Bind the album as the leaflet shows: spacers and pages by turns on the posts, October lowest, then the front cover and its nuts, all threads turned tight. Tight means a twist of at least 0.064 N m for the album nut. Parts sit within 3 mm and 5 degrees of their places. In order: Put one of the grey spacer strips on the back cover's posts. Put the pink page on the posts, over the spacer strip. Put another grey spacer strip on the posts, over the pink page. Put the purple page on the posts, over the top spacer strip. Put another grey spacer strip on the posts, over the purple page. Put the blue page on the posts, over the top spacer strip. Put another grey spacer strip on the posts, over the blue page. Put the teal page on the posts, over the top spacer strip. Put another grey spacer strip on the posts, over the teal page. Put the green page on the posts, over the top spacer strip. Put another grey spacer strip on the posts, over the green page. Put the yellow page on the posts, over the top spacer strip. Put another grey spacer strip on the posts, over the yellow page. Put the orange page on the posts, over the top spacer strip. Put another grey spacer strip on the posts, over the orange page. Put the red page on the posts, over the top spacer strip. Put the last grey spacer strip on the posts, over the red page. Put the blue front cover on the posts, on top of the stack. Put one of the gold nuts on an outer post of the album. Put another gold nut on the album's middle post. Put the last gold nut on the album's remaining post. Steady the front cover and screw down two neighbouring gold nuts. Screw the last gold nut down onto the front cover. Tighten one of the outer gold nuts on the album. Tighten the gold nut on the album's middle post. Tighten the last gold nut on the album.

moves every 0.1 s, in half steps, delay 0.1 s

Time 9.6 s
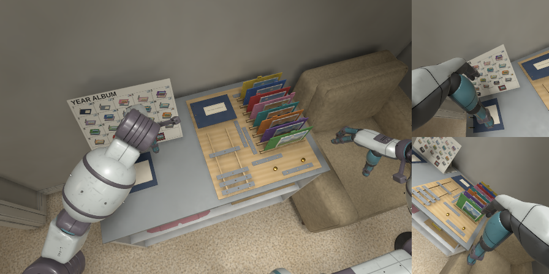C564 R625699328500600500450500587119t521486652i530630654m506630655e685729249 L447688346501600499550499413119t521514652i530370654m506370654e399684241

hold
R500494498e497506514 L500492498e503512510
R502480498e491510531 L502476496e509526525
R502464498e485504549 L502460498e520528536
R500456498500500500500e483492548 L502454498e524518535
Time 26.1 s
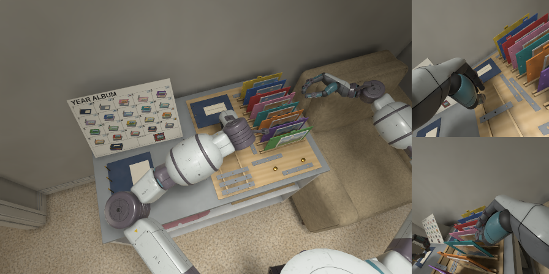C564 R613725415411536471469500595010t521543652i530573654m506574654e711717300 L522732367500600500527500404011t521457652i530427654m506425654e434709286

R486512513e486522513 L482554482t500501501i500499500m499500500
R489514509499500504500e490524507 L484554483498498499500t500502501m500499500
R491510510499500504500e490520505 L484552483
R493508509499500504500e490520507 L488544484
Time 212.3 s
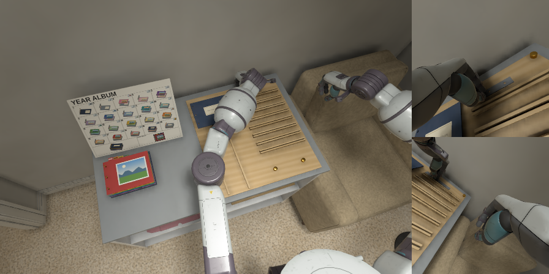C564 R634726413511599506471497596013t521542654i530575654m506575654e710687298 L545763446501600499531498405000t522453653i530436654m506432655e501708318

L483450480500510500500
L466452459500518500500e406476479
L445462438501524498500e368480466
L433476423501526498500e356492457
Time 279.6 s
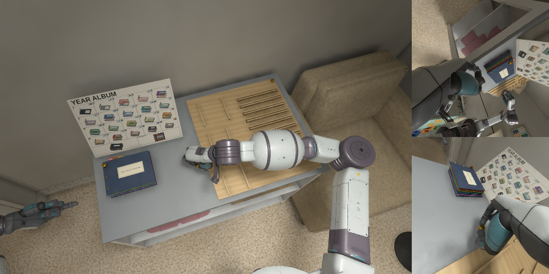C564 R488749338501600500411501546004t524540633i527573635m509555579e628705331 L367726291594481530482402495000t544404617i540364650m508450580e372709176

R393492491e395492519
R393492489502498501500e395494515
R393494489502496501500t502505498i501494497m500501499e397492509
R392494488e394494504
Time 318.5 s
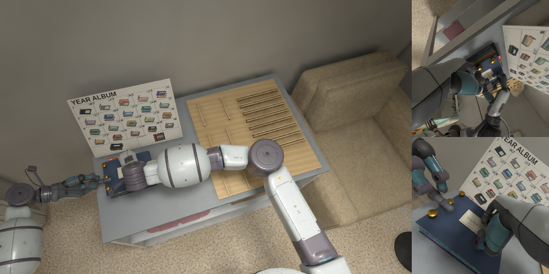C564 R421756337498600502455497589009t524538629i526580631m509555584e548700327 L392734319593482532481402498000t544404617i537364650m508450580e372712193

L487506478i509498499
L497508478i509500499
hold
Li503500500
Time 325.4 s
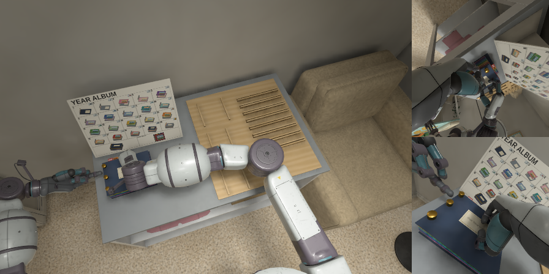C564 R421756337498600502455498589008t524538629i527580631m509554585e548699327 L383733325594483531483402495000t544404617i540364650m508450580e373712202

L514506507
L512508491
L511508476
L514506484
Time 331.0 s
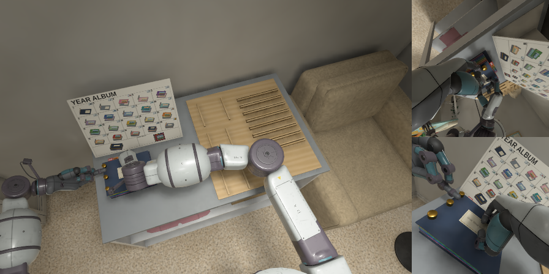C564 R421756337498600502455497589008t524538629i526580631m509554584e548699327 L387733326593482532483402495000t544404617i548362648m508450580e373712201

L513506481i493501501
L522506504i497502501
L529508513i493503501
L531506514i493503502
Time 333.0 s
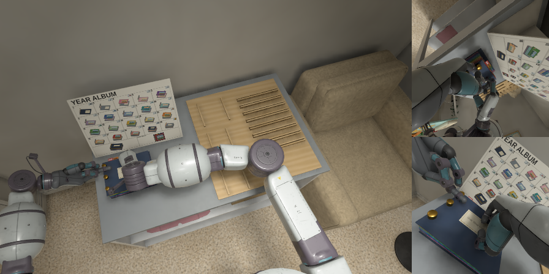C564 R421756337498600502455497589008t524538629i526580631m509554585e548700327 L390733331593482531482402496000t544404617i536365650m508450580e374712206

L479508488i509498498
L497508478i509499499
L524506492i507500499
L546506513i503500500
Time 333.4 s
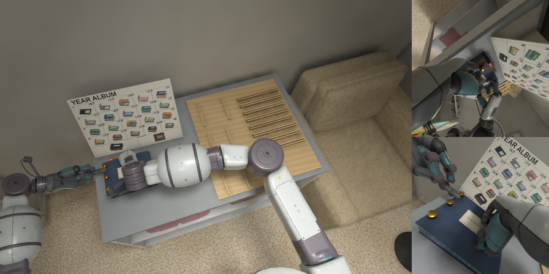C564 R421756337498600502455497589008t524538629i527580631m509554584e548699327 L387733327593482531483402495000t544404617i544363648m508450580e373712203

L561506526i498501501e500496494
L556508529i499501501e501494504
L526506533i495501501
Rm500500501 L495508537i495501501
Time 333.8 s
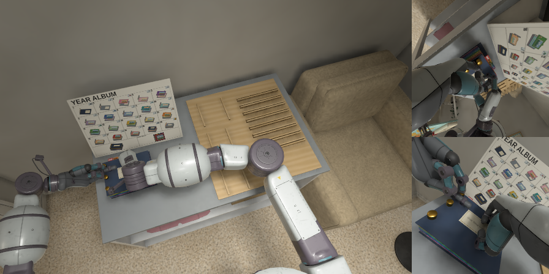C564 R421756337498600502455498589008t524538629i527580631m509554584e548699327 L399733330594482531483402494000t544404617i545363649m508450580e373712201

L474508525
L464508510
L459510502i503498499
Rm500500499 L459510502i504498499
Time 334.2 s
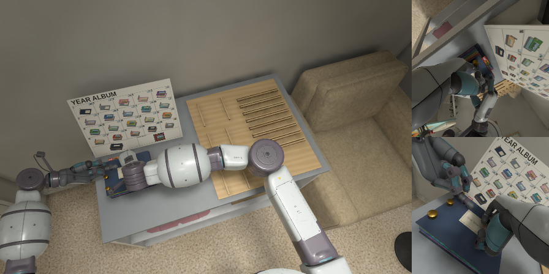C564 R421756337498600502455497589008t524539629i526580631m509554585e548699327 L397733333593482532483402496000t544404617i536366651m508450580e374712205

L457512501
L458512499
L456512499i507495498
L461510496i507495497
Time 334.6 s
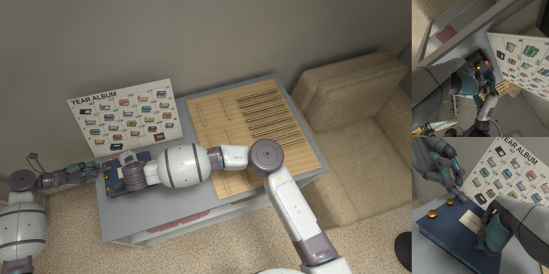C564 R421756337498600502455497589008t524538629i526580631m509554584e548699327 L390733331593482531482402496000t544404617i535367651m508450580e374713206

L478508485i508495497
L497508478i509496498
L524506492i507498499e496492471
L547506511e498492482
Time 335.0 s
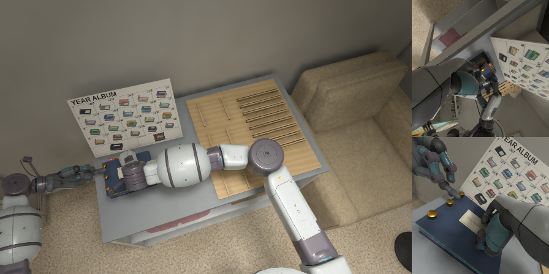C564 R421756337498600502455497589008t524538629i527580631m509554584e548699327 L387733327593482531483402495000t544404617i543362648m508450580e373713203

L559506524i502500500e499496496
L556510529i497501501
Rm500500501 L526508535i498502501
L495508537i495502501
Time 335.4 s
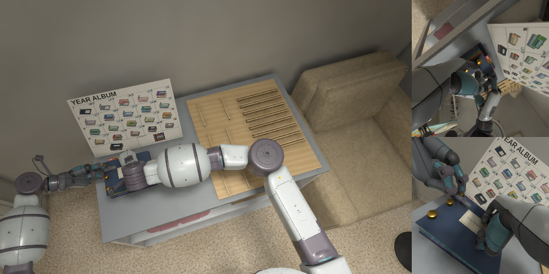C564 R421756337498600502455497589008t524538629i527580631m509554584e548699327 L399733330594482531483402494000t544404617i546362648m508450580e373712201

L474506525
L464506510i501500500
L459508502i503499500
L460508500i504499499
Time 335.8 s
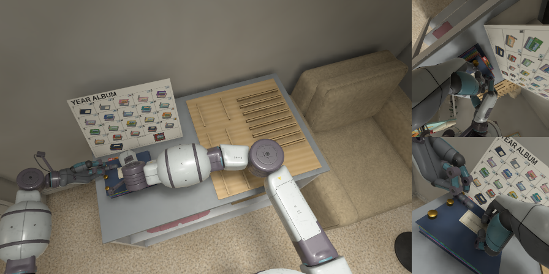C564 R421756337498600502455497589008t524538629i526580631m509554585e548699327 L397733333593482532483402496000t544404617i536365650m508450580e374712205

L460510500i505497499
L457510501
L456510499i506494498
L461508496i507496498e500494500
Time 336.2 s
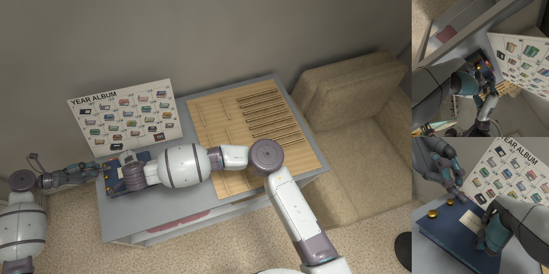C564 R421756337498600502455497589008t524538629i526580631m509554585e548699327 L390733331593482531482402496000t544404617i535366651m508450580e374713206

L478508485i507497498e497492478
L497506478i508498499
L523508489i506500499
L547506511i502500500
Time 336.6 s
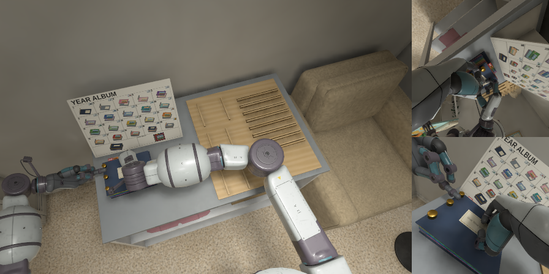C564 R421756337498600502455497589008t524538629i527580631m509554585e548700327 L387733327593482531483402495000t544404617i543362649m508450580e373712203

L561508524i499501500
L556508529
L526506535i498501501
L495506538i498500501e505496532
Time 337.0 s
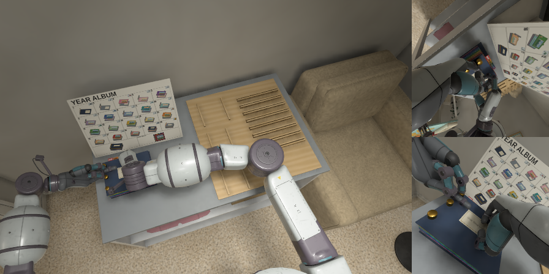C564 R421756337498600502455497589008t524538629i527580631m509554585e548699327 L399733330594482531483402494000t544404617i544363649m508450580e373713201

L474508525i497501501
L464506510
L459508502i504499499
Rm500500499 L458510499
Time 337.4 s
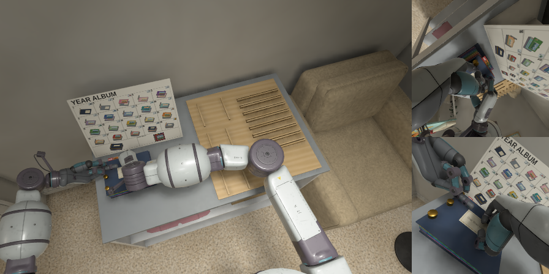C564 R421756337498600502455497589008t524539629i526580631m509554585e548699327 L397733333593482532483402496000t544404617i536365651m508450580e374712205

L458512499
L456512499i506495498
L458512499i507494497
L461510496i507494497
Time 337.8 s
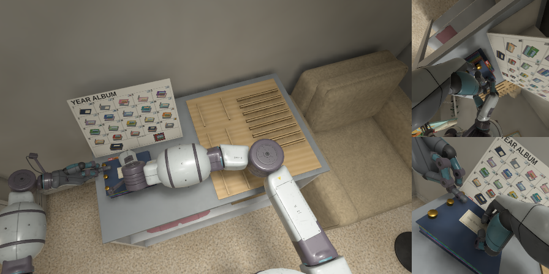C564 R421756337498600502455497589008t524539629i526580631m509554584e548699327 L390733331593482531482402496000t544404617i536367651m508450580e374713206

L478508485i508496498
L492508476
L498506482i506499499
hold
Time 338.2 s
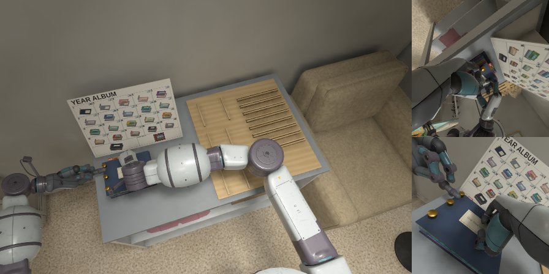C564 R421756337498600502455497589008t524538629i526580631m509554584e548699327 L386733327593482531483402495000t544404617i544362649m508450580e373713203

L497508503i499500500
L496508505
L500506506i498501501
L522506515i497501501e499492502
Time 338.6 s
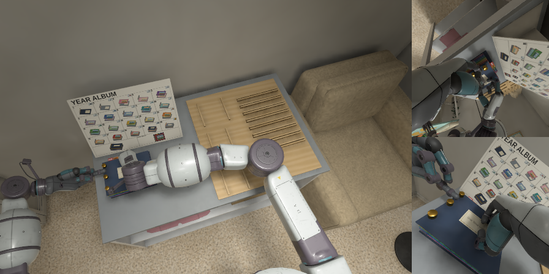C564 R421756337498600502455497589008t524538629i526580631m509554584e548699327 L387733326593482531483402494000t544404617i544362648m508450580e373713201

L547506523i496501501
L561506526i497501501
L554508526
L526506533
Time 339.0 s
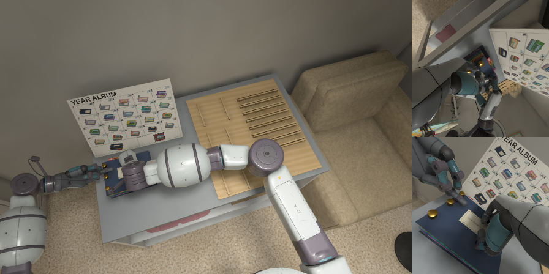C564 R421756337498600502455497589008t524538629i526580631m509554584e548699327 L396733329594482531483402494000t544404617i541363649m508450580e373712201

L496506539
L476508525
L464508510i503499499
L457510501i504498499
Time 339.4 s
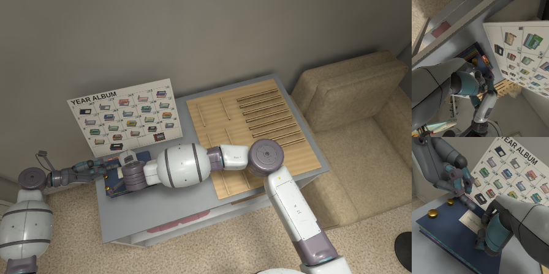C564 R421756337498600502455497589008t524539629i526580631m509554584e548699327 L398733334593482531483402496000t544404617i535365651m508450580e374713205

L458512499i505497498e500494506
L458510499
L460508500i506495498
L458510499i507496498
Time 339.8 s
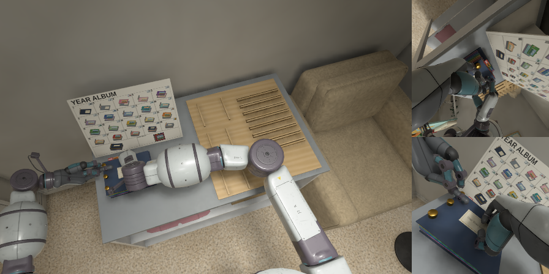C564 R421756337498600502455497589008t524539629i526580631m509554584e548699327 L392733332593482531482402496000t544404617i535366650m508450580e374712206

L461510496i507497498
L478508484i508498499
L498506476i508498499
L525506490i506500500
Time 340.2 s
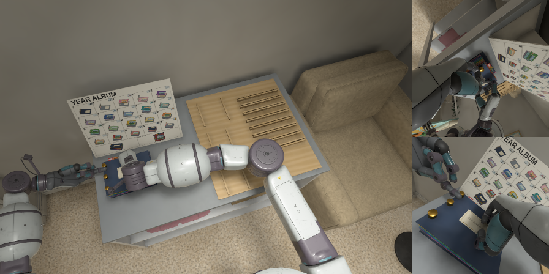C564 R421756337498600502455497589008t524538629i526580631m509554584e548699327 L386733329593482531483402496000t544404617i540362649m508450580e374712205

L547508511i501501500
L559508524i496502501
L556508529i497501501e501494504
L526506533i497501501
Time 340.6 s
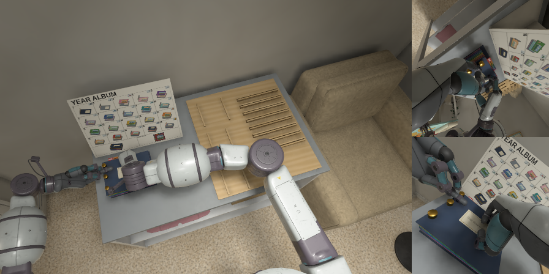C564 R421756337498600502455497590008t524538629i526580631m509554584e548699327 L395733329594482531483402494000t544404617i544363649m508450580e373713201

L497506537i498500501
L474508525i498500500
L464508510
L459510502i504498499
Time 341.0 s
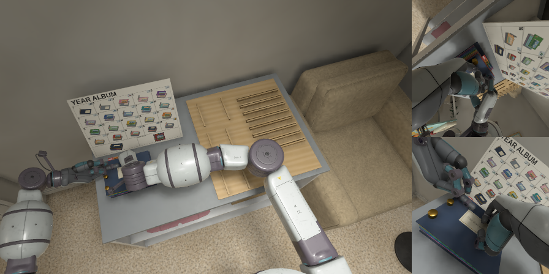C564 R421756337498600502455497590008t524539629i526580631m509554584e548699327 L398733334593482531483402496000t544404617i535365651m508450580e374712205

L458512499i504496498
L458512499i505495498
L458510499i506495498
L460510500i506494497
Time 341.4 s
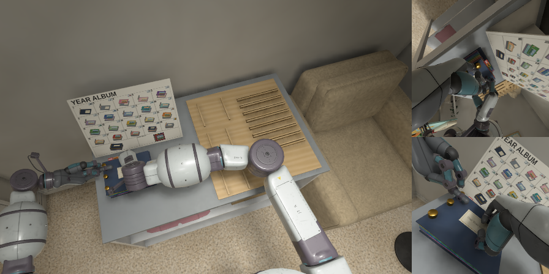C564 R421756337498600502455497589008t524539629i526580631m509554584e548699327 L392733332593482531483402496000t544404617i535367651m508450580e374712206

L463510497i507495498
L478508484i507497498
L496506475i508498499
L523506489i506500499e495492468
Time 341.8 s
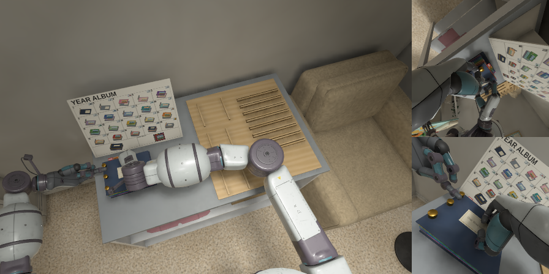C564 R421756337498600502455497589008t524538629i526580631m509554584e548699327 L386733329593482531483402495000t544404617i540362649m508450580e374713205

L547508511i502500500e497492484
L561508524i501501500
L556508529
L526506533
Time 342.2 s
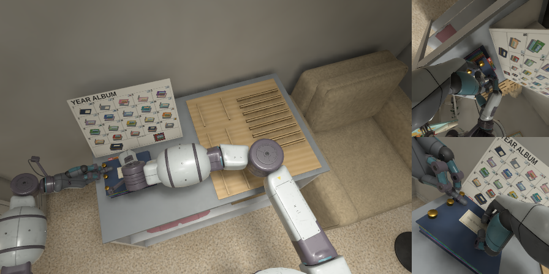C564 R421756337498600502455497590008t524538629i526580631m509554584e548700327 L396733329593482531483402494000t544404617i545363649m508450580e373712201

L495506537i499500501
L474508525i498501501
L464508510i499501501
L459508502
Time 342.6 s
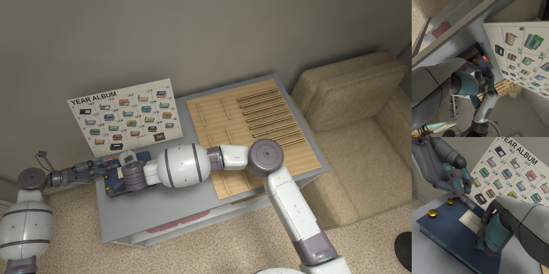C564 R421756337498600502456497590008t524539629i526580631m509554584e548700327 L398733333593482532483402496000t544404617i539364650m508450580e374712205

L459508502i503499499
L460510500
L458510499
L458510499i506494498e501494504
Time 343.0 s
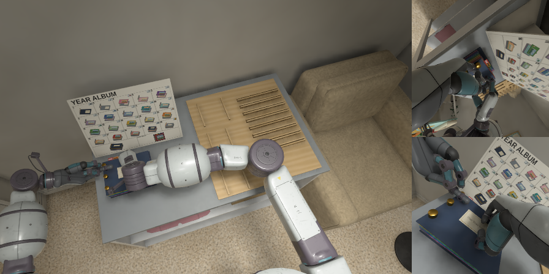C564 R421756337498600502456497590008t524539629i526580631m509554584e548700327 L392733332593482531482402496000t544404617i536368651m508450580e374713206

L463510497i507494497
L478508485i507494497
L496510477i508493497
L523508489i505496498
